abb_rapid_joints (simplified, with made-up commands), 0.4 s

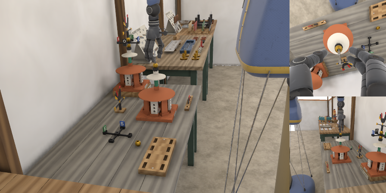R joints 115 58 -126 126 -70 1 90, 592 -358 363, 1 0 -100, 43 90 1, 62, tips 0 -43 176, 15 42 178, -15 41 178. Torso joints 842. Base. Camera 327 1248 784, 19 -91 -38, -98 -18 -6
MoveAbsJ [115.2,58.1,-126.3,126.5,-70.4,1.4,89.7], v10, fine, tool0;
g_MoveTo 62.3;
Set_thumb [0.0,-43.0,176.3];
Set_index [15.2,42.3,178.2];
Set_middle [-15.2,41.3,178.0];
Set_torso [842.0];
Set_base [0.0,0.0,0.0];

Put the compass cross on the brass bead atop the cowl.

MoveAbsJ [121.4,57.7,-124.3,127.1,-74.9,8.6,88.3], v200, fine, tool0;
g_MoveTo 111.6;
Set_thumb [0.0,-68.0,176.3];
Set_index [15.2,66.3,178.2];
Set_middle [-15.2,66.3,178.0];
Set_torso [841.1];
Set_base [-0.1,-0.1,0.0];
